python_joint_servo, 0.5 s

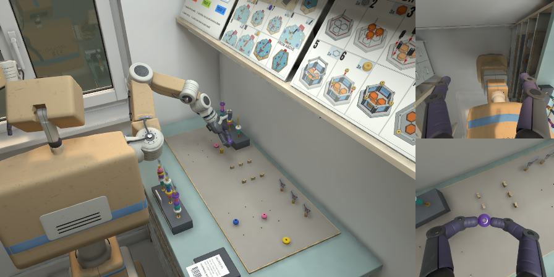R joints 121 6 101 120 32 11 -18, 155 -661 137, -24 -46 -86, -89 46 0, 18, tips 0 -18 130, 0 16 130. L joints 157 -8 -144 77 -35 76 -88, 398 98 320, 0 0 -100, 0 -100 0, 126, tips 0 75 146, 0 -74 147. Torso joints 474. Base. Camera -953 -87 1001, 77 -32 -56, -42 -91 -5
right.servo_j([2.108, 0.099, 1.757, 2.095, 0.562, 0.190, -0.309])
right.gripper.move(0.018)
right.move_thumb(0.000, -0.018, 0.130)
right.move_index(0.000, 0.016, 0.130)
left.servo_j([2.740, -0.144, -2.505, 1.348, -0.616, 1.319, -1.536])
left.gripper.move(0.126)
left.move_thumb(0.000, 0.075, 0.146)
left.move_index(0.000, -0.074, 0.147)
torso.move(0.474)
base.move(0.000, 0.000, 0.000)

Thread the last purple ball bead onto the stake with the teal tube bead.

right.servo_j([2.159, 0.126, 1.717, 1.890, 0.667, 0.207, -0.556])
right.gripper.move(0.003)
right.move_thumb(0.000, -0.017, 0.129)
right.move_index(0.000, 0.013, 0.129)
